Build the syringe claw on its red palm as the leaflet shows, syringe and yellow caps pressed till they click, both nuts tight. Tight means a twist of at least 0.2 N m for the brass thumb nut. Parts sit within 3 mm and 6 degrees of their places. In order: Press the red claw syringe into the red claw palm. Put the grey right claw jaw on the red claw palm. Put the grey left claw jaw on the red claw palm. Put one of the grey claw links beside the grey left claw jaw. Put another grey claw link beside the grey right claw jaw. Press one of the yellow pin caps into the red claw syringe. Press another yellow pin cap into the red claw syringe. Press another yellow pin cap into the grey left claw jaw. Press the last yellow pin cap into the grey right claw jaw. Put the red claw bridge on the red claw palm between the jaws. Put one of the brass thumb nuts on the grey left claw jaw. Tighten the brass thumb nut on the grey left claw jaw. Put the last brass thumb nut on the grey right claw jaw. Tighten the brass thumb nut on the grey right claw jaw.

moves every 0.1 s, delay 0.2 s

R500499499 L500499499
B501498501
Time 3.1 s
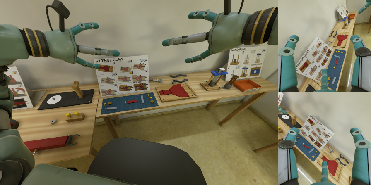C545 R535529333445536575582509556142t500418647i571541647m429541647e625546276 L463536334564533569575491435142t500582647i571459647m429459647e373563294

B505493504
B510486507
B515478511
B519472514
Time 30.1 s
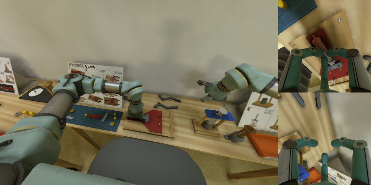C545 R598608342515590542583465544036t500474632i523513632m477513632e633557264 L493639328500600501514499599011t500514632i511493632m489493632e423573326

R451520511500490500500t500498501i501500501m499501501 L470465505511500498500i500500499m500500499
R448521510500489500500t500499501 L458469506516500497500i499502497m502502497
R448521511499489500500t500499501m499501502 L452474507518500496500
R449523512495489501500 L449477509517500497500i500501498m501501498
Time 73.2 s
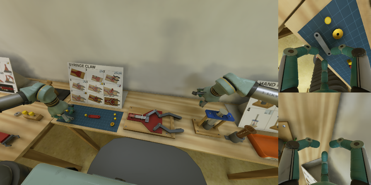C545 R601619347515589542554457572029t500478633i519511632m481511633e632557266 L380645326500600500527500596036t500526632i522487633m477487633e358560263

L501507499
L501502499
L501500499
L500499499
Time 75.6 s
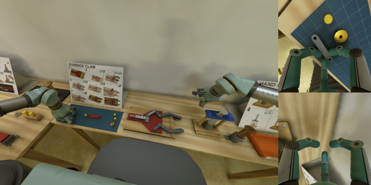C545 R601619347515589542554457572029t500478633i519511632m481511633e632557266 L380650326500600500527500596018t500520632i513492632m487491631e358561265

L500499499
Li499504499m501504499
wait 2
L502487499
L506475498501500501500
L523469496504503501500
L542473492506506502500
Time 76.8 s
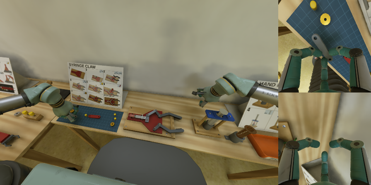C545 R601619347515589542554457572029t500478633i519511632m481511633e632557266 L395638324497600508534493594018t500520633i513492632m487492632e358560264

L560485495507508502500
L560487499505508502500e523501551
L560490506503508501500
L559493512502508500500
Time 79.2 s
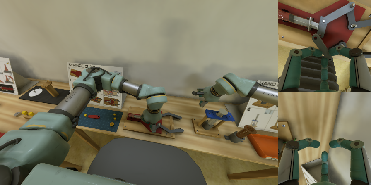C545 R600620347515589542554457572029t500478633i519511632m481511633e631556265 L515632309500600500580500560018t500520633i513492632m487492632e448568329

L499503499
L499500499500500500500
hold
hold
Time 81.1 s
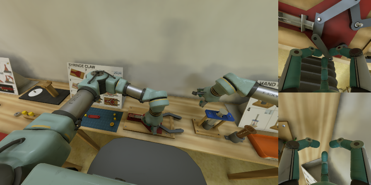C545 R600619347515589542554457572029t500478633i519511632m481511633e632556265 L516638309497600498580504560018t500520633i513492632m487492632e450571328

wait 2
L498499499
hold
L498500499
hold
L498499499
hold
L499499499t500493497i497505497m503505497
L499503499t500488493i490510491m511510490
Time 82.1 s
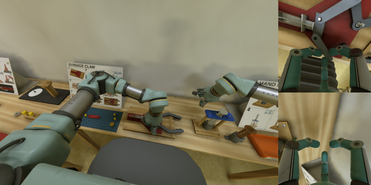C545 R600620347515589542554457572029t500478633i519511632m481511633e632556265 L515638308497600498580504560018t500520633i513492632m487492632e450571328

L499507499t500482488i482514483m518514482
L499507499t500480486i480515480m519515480
L499504499t500484490i487510488m512510489
L499501499t500494497i499504498m501504498
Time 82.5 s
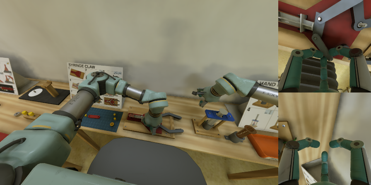C545 R600620347515589542554457572029t500478633i519511632m481511633e632556265 L515640308497600498580504560010t500520633i507493629m494493628e450573328

L499500499t500501500i505500503m496499502
Lt500503500i507499502m494499502
Lt500504500i507498502m493498502
Lt500505500i507498501m494498501
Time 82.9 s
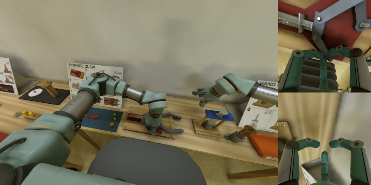C545 R600619347515589542554457572029t500478633i519511632m481511633e632556265 L515641308497600498580504560014t500522633i509492630m492492629e450573328

Lt500503500
Lt500499500i505498501m494498501
Li504498501m495498502
Li504499501m495499502
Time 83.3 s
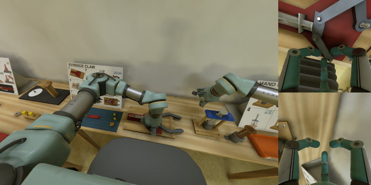C545 R600620347515589542554457572029t500478633i519511632m481511633e632556265 L515641308497600498580504560025t500525633i516490632m485490631e450573328

L499496499t500497500i501500501m499500502
L497482500501500499500m500501501
L493469501503499498500
L483471504508497494500
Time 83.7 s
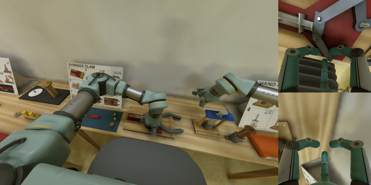C545 R600620347515589542554457572029t500478633i519511632m481511633e632556265 L515639308497600498580503560027t500522633i519489633m482489633e449572328

L471483506513496491500
L463494508516495488500
L458498509516494488500
L452499511514492489500
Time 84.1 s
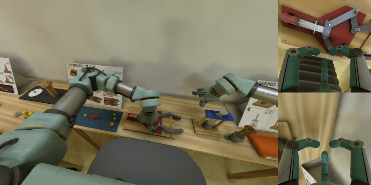C545 R600620347515589542554457572029t500478633i519511632m481511633e631556265 L506632311507599513577486562026t500521633i519489633m482489633e437567329

L446499513511491492500
L441499515504490497500
L440500517498490502500
L442500517491490505500
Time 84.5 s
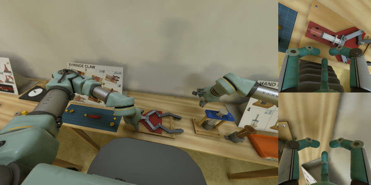C545 R600619347515589542554457572029t500478633i519511632m481511633e632557265 L487631317515595528567469567026t500521633i519489633m482489633e413567323

L447500517487491507500
L455500514485492506500
L463501512486493505500
L470503509488495504500
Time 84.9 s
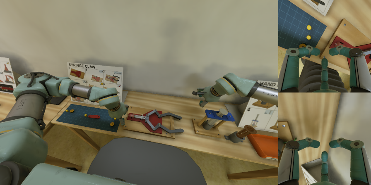C545 R600619347515589542554457572029t500478633i519511632m481511633e632557265 L467632323506599515560484578026t500521633i519489633m482489633e394564313

L476506508490496504500
L484511504493497503500
L491514502496498502500
L496513500
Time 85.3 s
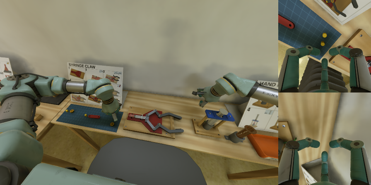C545 R600619347515589542554457572029t500478633i519511632m481511633e632557265 L457635326501600502555498583026t500521633i519489633m482489633e389564310

L498509500
hold
hold
hold
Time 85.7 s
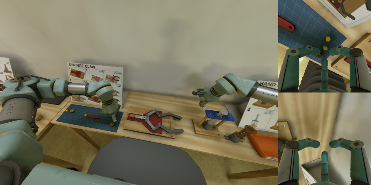C545 R600619347515589542554457572029t500478633i519511632m481511633e632557265 L456639326500600500555500584026t500521633i519489633m482489633e389566309

hold
L500499499
hold
L501499499
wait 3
L501509499
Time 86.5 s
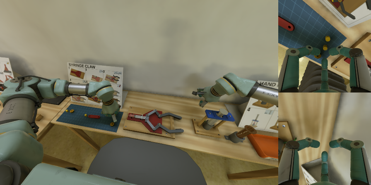C545 R600619347515589542554457572029t500478633i519511632m481511633e632557265 L456639326500600500555500584026t500521633i519489633m482489633e389566310

L502519499
L502523499
L501519499
L500513499500501500500
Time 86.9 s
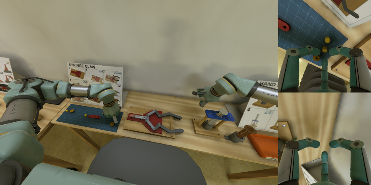C545 R600619347515589542554457572029t500478633i519511632m481511633e632557265 L457645326500600500555500584026t500521633i519489633m482489633e390569310

L499508498
hold
L500500499
hold
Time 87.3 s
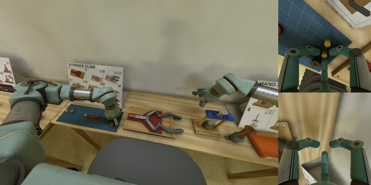C545 R600619347515589542554457572029t500478633i519511632m481511633e632557265 L457649326500600500556500583026t500521633i519489633m482489633e391572310

Lt500495500i495503500m505503500
hold
hold
Lt500496500i495503500m505503500
Lt500496500i495503500m505503500
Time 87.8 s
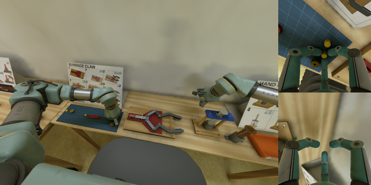C545 R600619347515589542554457572029t500478633i519511632m481511633e632557265 L457649326500600500556500583017t500517633i514492633m486492633e391572310

Lt500496500i495503500m505503500
Lt500497498i495503497m505503497
Lt500490492i486508487m514508487
Lt500484486i478513478m521512478
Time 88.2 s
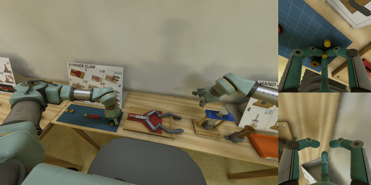C545 R600619347515589542554457572029t500478633i519511632m481511633e632557265 L457649326500600500556500583011t500514634i512493634m489494634e391572310

Lt500482485i477513476m523513476
L500492499t500483486m522513478
L501479499t500483487
L508468499505500498500
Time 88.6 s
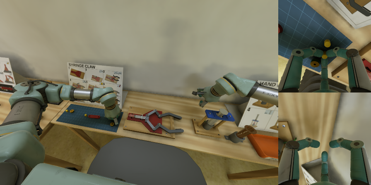C545 R600619347515589542554457572029t500478633i519511632m481511633e632557265 L457648326500600500556500583008t500513632i511494632m490494632e391571310

L519466499512500496500
L529469498518500494500
L535472498520500493500
L542475499519500492500
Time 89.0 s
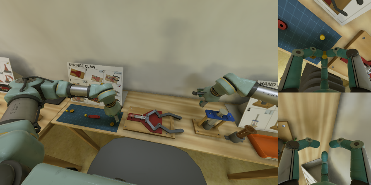C545 R600619347515589542554457572029t500478633i519511632m481511633e632557265 L463637326504599513555487582008t500513632i511494632m490494632e392567312

L550478500516500491500
L557484500509500493500
L560491501500500496500
L557497502492501501500
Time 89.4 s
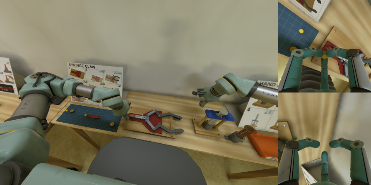C545 R600619347515589542554457572029t500478633i519511632m481511633e632557265 L482628327514593533553465577008t500513632i511494632m490494632e405567320

L549499503486501505500
L540498502484500507500
L531498501485500507500
L524498500487500506500
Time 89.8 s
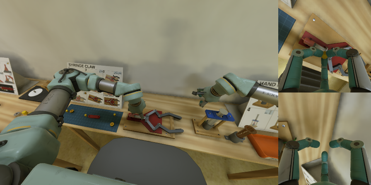C545 R600620347515589542554457572029t500478633i519511632m481511633e632557265 L501628328509598518554479581008t500513632i511494632m490494632e426567327

L519500501489500506500
L515504501491500505500
L510511500494500503500
L505513499497500501500
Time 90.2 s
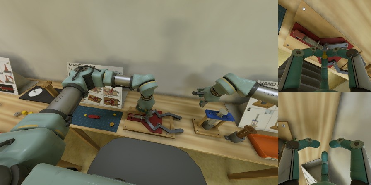C545 R600619347515589542554457572029t500478633i519511632m481511633e632556265 L509629328501600503555497583008t500513632i511494632m490494632e438566329

L501511499499500500500
L499506500
hold
hold
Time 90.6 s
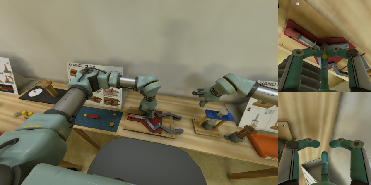C545 R600619347515589542554457572029t500478633i519511632m481511633e632556265 L511633328500600500555500583008t500513632i511494632m490494632e441569329

hold
hold
hold
L498498499m521514479
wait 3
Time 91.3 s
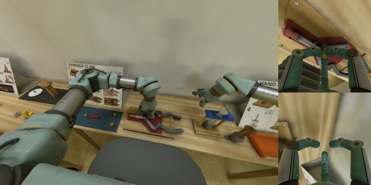C545 R600620347515589542554457572029t500478633i519511632m481511633e632556265 L511633328500600500555500583008t500513632i511494632m490494632e440569329

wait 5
L499503499
L500507500
L500511500
L499511500
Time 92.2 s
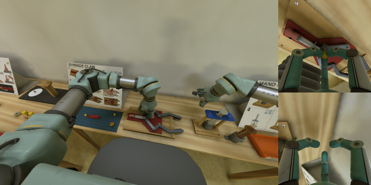C545 R600619347515589542554457572029t500478633i519511632m481511633e632556265 L511635328500600500555500583008t500513632i511494632m490494632e440570328

L499511499
L499510499
L499508499
L499507499
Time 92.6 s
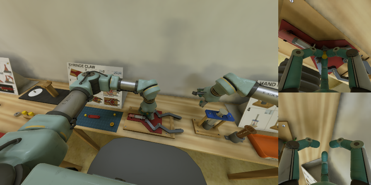C545 R600619347515589542554457572029t500478633i519511632m481511633e632556265 L511639328500600500555500583008t500513632i511494632m490494632e441572328

hold
hold
L498503499t500483487m522513479
L498500499t500487490i481511484m518511484
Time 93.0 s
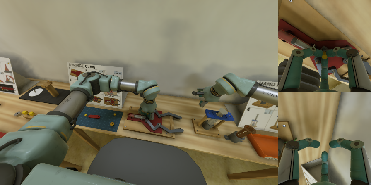C545 R600619347515589542554457572029t500478633i519511632m481511633e632557266 L511639329500600500555499583009t500513632i511493632m490494631e441573329

L498499499t500495497i493504496m507504496
Lt500501500i501500500m500499500
Lt500502500i502499500m498499500
Lt500504500i503498500m497498500
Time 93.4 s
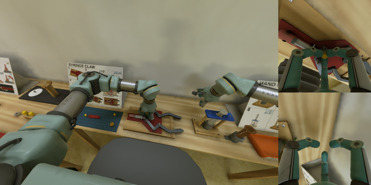C545 R600620347515589542554457572029t500478633i519511632m481511633e632557265 L511639328500600500555500583009t500513632i511494632m490494632e441572328

Lt500504500i503498500m497499500
Lm498499500
Lt500501500i502499500m497499500
L499496499t500503500i503498500m495498500
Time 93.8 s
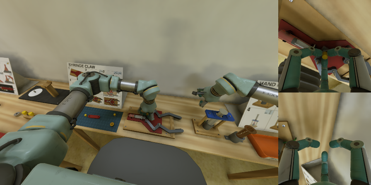C545 R600619347515589542554457572029t500478633i519511632m481511633e632556265 L511639328500600500555500583018t500518632i515491632m487492632e441572328

L497482499502500499500i503498500m496498501
L492469500504500498500t500503501m497498501
L481469501510500495500
L470479501515500493500
L461487500518500491500
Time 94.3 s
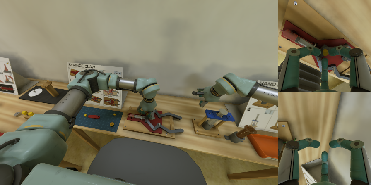C545 R600620347515589542554457572029t500478633i519511632m481511633e632556265 L509632329502600504555496583025t500521632i518490632m483490632e436567328

L457489501519500491500
L449491502517500493500
L443493503513500496500
L438498505505499501500
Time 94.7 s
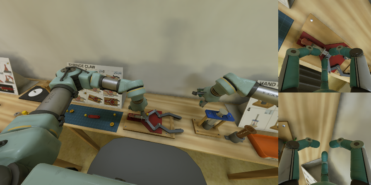C545 R600619347515589542554457572029t500478633i519511632m481511633e632556265 L495627330513595527554471579026t500521633i518489632m482490632e416565324

L439503506496499506500
L446507506488499508500
L455509506483500507500
L465510505483500506500
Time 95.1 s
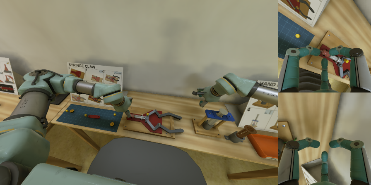C545 R600619347515589542554457572029t500478633i519511632m481511633e632557265 L473627332510595531554469578026t500521633i518489632m482490632e395563314

L471509504484500505500
L477510502487500505500
L481512502489500504500
L487515501492500503500
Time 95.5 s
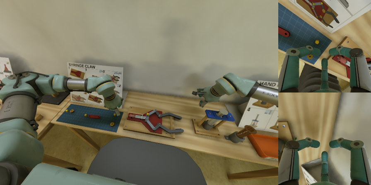C545 R600619347515589542554457572029t500478633i519511632m481511633e632557265 L459631333503600509555491583026t500521633i518489632m482490632e389562310

L492516500
L497513499
L499509499500500500500
hold
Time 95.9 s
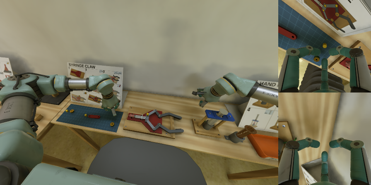C545 R600619347515589542554457572029t500478633i519511632m481511633e632557265 L454637334500600500556500583026t500521633i518489632m482490632e389565310

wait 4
L500499499
L501499499
hold
hold
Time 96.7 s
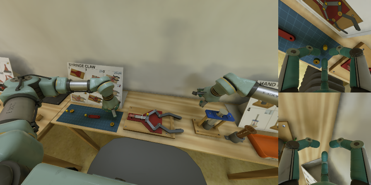C545 R600619347515589542554457572029t500478633i519511632m481511633e632557265 L454639334500600500555500583026t500521633i518489632m482490632e390565310

hold
L500509499
L501519499
L501523499
L501519499
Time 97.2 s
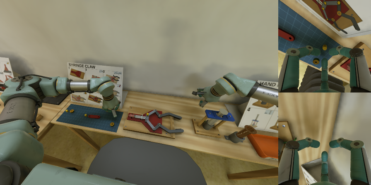C545 R600619347515589542554457572029t500478633i519511632m481511633e632557265 L455641334500600500555500583026t500521633i518489632m482490632e390567310

L500513499
L500508499
hold
hold
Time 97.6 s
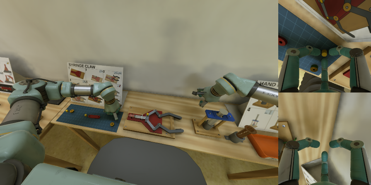C545 R600619347515589542554457572029t500478633i519511632m481511633e632557265 L455648334500600500555500583026t500521633i518489632m482490632e391571310

hold
Lt500494500i496503500m504503500
hold
Lt500494500m504503500
Lt500496500i496502500m505502500
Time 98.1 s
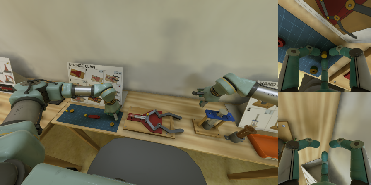C545 R600619347515589542554457572029t500478633i519511632m481511633e632557265 L455649334500600500555500583021t500518633i517491633m484491633e391571310

Lt500496500i496502500m504502500
Lt500496500i496502500m505502500
Lt500500499i499500499m501501499
Lt500494494i490506492m510506492
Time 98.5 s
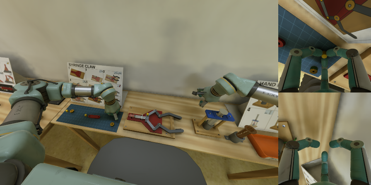C545 R600619347515589542554457572029t500478633i519511632m481511633e632557265 L455649334500600500555500583011t500513633i513493633m488493633e391571310

Lt500487489i481511483m518511483
Lt500482486i477514477m523513477
L500493499i477513478e501494502
L500481498m522512479
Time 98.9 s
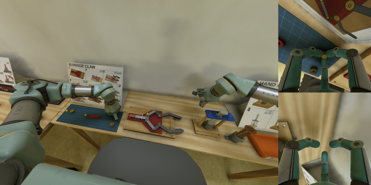C545 R600619347515589542554457572029t500478633i519511632m481511633e632557265 L455649334500600500555500583009t500512631i512494632m490494631e391571310

L506471497504501499500
L516468493510503497500
L526471490516505495500
L530473489518506495500
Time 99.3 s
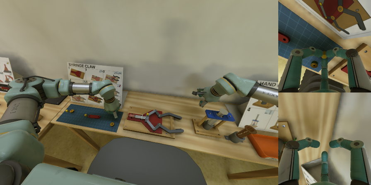C545 R600619347515589542554457572029t500478633i519511632m481511633e632556265 L457640333501600505557495582009t500512631i512493632m490494631e391566311

L534476487518506495500
L540478487518507495500
L546483485514508495500
L552488484508510496500
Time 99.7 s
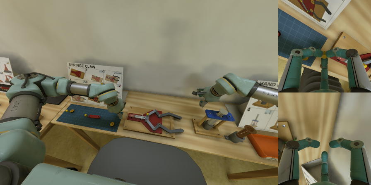C545 R600619347515589542554457572029t500478633i519511632m481511633e632557265 L471631330509595529562472573009t500512631i512493632m490494631e396564315

L554493484500510499500
L553497485493510503500
L547498488488509507500
L538498490486507508500
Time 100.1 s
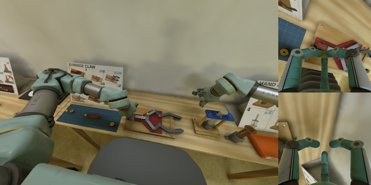C545 R600619347515589542554457572029t500478633i519511632m481511633e632557265 L491628324514594530570469564009t500512631i512493632m490494631e415564324

L530498492486506508500
L524499493487504507500
L520500495489504506500
L516502495490503505500
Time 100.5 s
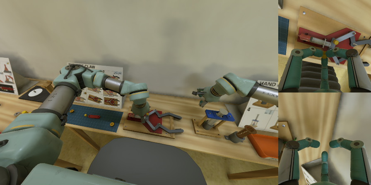C545 R600620347515589542554457572029t500478633i519511632m481511633e632556265 L504628321506599512578488562009t500512631i512493632m490494631e432563328

L512506496492502504500
L508511497495501502500
L503512498498501501500
L500509499
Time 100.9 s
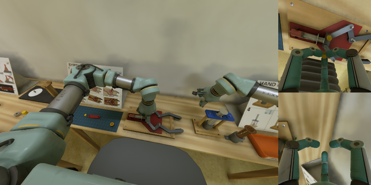C545 R600619347515589542554457572029t500478633i519511632m481511633e632556265 L509630319500600500580500560009t500512631i512493632m490494631e440564329

L499505499
hold
Lt500484488
hold
